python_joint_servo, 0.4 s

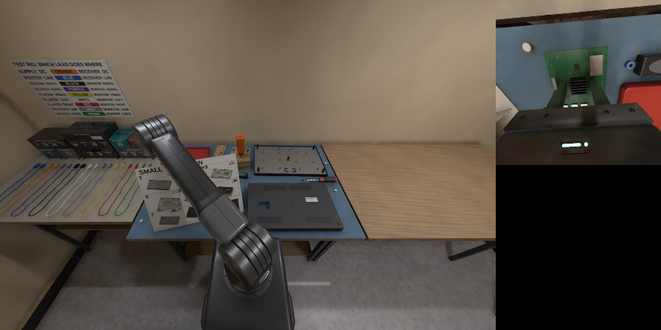R joints -45 74 46 0 61 -46, 589 446 18, 0 0 -100, 100 2 0, 46. Torso joints 513. Base. Head 0 45. Camera -86 3 757, 71 0 -71, 0 -100 0
arm.servo_j([-0.793, 1.283, 0.800, 0.003, 1.059, -0.800])
arm.gripper.move(0.046)
torso.move(0.513)
base.move(0.000, 0.000, 0.000)
head.move(0.001, 0.785)

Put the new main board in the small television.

arm.servo_j([-0.796, 1.282, 0.801, -0.002, 1.057, -0.801])
arm.gripper.move(0.006)
